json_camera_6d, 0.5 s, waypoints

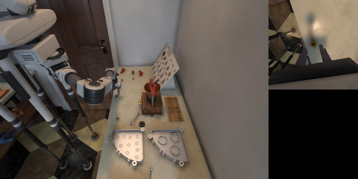R -153 33 1075, 5 74 67, 100 -2 -5, 41. Base. Camera 786, -5 -74 -67
{"arm": {"position": [-0.153, 0.033, 1.075], "rotation": [0.019, -0.669, 0.743, 0.999, -0.022, -0.045], "gripper": 0.041}, "base": [0.000, 0.000, 0.000]}

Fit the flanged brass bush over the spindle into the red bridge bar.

{"arm": {"position": [-0.150, 0.052, 1.100], "rotation": [0.012, -0.668, 0.744, 0.999, -0.027, -0.040], "gripper": 0.041}, "base": [0.000, 0.000, 0.000]}
